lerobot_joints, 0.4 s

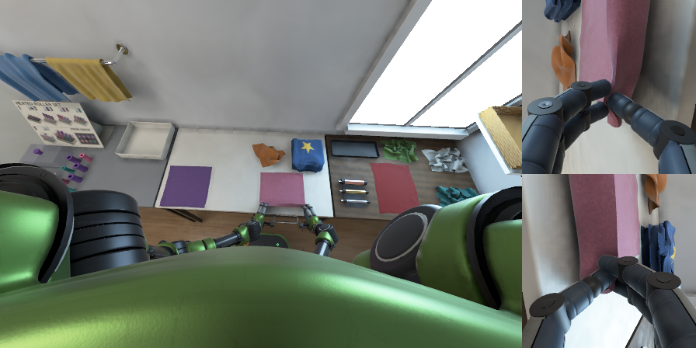R joints 39 -25 76 32 -47 -73, 335 -239 826, 86 27 -44, 46 0 89, 0, tips 0 -2 145, 12 -1 146, -12 6 148. L joints -61 -16 71 -23 -37 65, 333 -6 827, 86 -26 -44, -45 0 -89, 0, tips 0 7 145, 12 -7 148, -12 -7 147. Torso joints 843. Base. Head 3 66. Camera 90 3 1826, 41 2 -91, 5 -100 0
{"right_j1.pos": 38.9, "right_j2.pos": -24.6, "right_j3.pos": 76.5, "right_j4.pos": 31.8, "right_j5.pos": -47.0, "right_j6.pos": -72.5, "right_grip.pos": 0, "right_thumb_x.pos": 0.0, "right_thumb_y.pos": -2.4, "right_thumb_z.pos": 145.3, "right_index_x.pos": 11.5, "right_index_y.pos": -1.1, "right_index_z.pos": 146.1, "right_middle_x.pos": -11.5, "right_middle_y.pos": 6.2, "right_middle_z.pos": 147.6, "left_j1.pos": -61.4, "left_j2.pos": -15.9, "left_j3.pos": 71.2, "left_j4.pos": -22.8, "left_j5.pos": -36.5, "left_j6.pos": 65.4, "left_grip.pos": 0, "left_thumb_x.pos": 0.0, "left_thumb_y.pos": 7.4, "left_thumb_z.pos": 145.3, "left_index_x.pos": 11.5, "left_index_y.pos": -6.6, "left_index_z.pos": 147.9, "left_middle_x.pos": -11.5, "left_middle_y.pos": -6.5, "left_middle_z.pos": 147.4, "t1.pos": 843.1, "forward.pos": 0.0, "left.pos": 0.0, "turn_left.pos": 0.0, "pan.pos": 2.8, "tilt.pos": 65.9}

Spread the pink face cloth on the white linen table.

{"right_j1.pos": 39.4, "right_j2.pos": -24.6, "right_j3.pos": 75.9, "right_j4.pos": 32.3, "right_j5.pos": -46.2, "right_j6.pos": -73.7, "right_grip.pos": 0, "right_thumb_x.pos": 0.0, "right_thumb_y.pos": 22.5, "right_thumb_z.pos": 128.9, "right_index_x.pos": 11.5, "right_index_y.pos": -19.1, "right_index_z.pos": 135.5, "right_middle_x.pos": -11.5, "right_middle_y.pos": -16.6, "right_middle_z.pos": 135.4, "left_j1.pos": -61.8, "left_j2.pos": -15.8, "left_j3.pos": 70.6, "left_j4.pos": -23.4, "left_j5.pos": -36.4, "left_j6.pos": 66.9, "left_grip.pos": 0, "left_thumb_x.pos": 0.0, "left_thumb_y.pos": -18.3, "left_thumb_z.pos": 129.6, "left_index_x.pos": 11.5, "left_index_y.pos": 16.3, "left_index_z.pos": 135.3, "left_middle_x.pos": -11.5, "left_middle_y.pos": 15.0, "left_middle_z.pos": 135.2, "t1.pos": 843.1, "forward.pos": 0.0, "left.pos": 0.0, "turn_left.pos": 0.0, "pan.pos": 2.8, "tilt.pos": 65.9}
